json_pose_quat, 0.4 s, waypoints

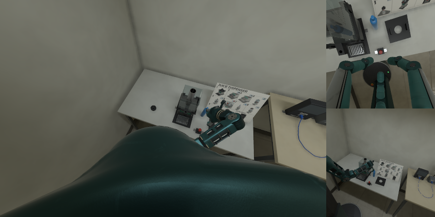R 332 -377 299, 16 -14 -98, -94 -33 -11, 40, tips 0 -28 153, 24 14 152, -24 14 153. Base. Camera 94 -10 992, 47 -7 -88, -15 -99 0
{"arm": {"position": [0.332, -0.377, 0.299], "rotation": [0.009, 0.809, -0.577, 0.108], "gripper": 0.040, "thumb": [0.000, -0.028, 0.153], "index": [0.024, 0.014, 0.152], "middle": [-0.024, 0.014, 0.153]}, "base": [0.000, 0.000, 0.000]}

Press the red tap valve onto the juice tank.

{"arm": {"position": [0.332, -0.377, 0.194], "thumb": [0.000, -0.029, 0.153], "index": [0.024, 0.014, 0.153], "middle": [-0.024, 0.015, 0.153]}}
